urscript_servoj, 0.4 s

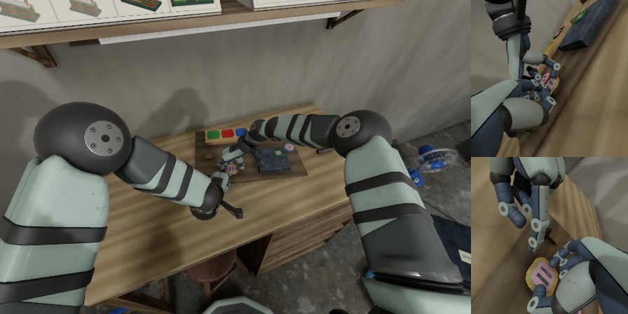R joints 108 13 34 70 1 -37 -82, 581 -59 20, -2 -2 -100, 19 98 -2, 18, tips 14 18 91, 14 59 91, 5 38 53, -8 36 47. L joints 124 -11 37 114 34 41 9, 497 -22 25, 27 -6 -96, -91 30 -28, 0, tips 27 -65 80, 24 -92 102, 5 -34 54, -8 -32 49. Torso joints 679. Base. Head -8 48. Camera 134 -12 590, 66 -9 -75, -14 -99 0
servoj([1.8914, 0.2340, 0.5900, 1.2162, 0.0138, -0.6489, -1.4283]) # right
rq_move(197) # right
set_thumb([0.014, 0.018, 0.091]) # right
set_index([0.014, 0.059, 0.091]) # right
set_middle([0.005, 0.038, 0.053]) # right
set_ring([-0.008, 0.036, 0.047]) # right
servoj([2.1572, -0.1866, 0.6442, 1.9922, 0.5904, 0.7184, 0.1556]) # left
rq_move(255) # left
set_thumb([0.027, -0.065, 0.080]) # left
set_index([0.024, -0.092, 0.102]) # left
set_middle([0.005, -0.034, 0.054]) # left
set_ring([-0.008, -0.032, 0.049]) # left
set_torso([0.679])
set_base([0.000, 0.000, 0.0000])
set_head([-0.1387, 0.8369])

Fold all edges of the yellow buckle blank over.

servoj([1.8772, 0.2318, 0.5867, 1.2082, 0.0073, -0.6429, -1.4325]) # right
rq_move(245) # right
set_thumb([0.014, 0.020, 0.091]) # right
set_index([0.014, 0.057, 0.091]) # right
set_ring([-0.008, 0.035, 0.047]) # right
servoj([2.1464, -0.1877, 0.6348, 1.9615, 0.5694, 0.7055, 0.1315]) # left
set_index([0.024, -0.091, 0.102]) # left
set_middle([0.005, -0.034, 0.055]) # left
set_base([0.000, 0.000, -0.0001])
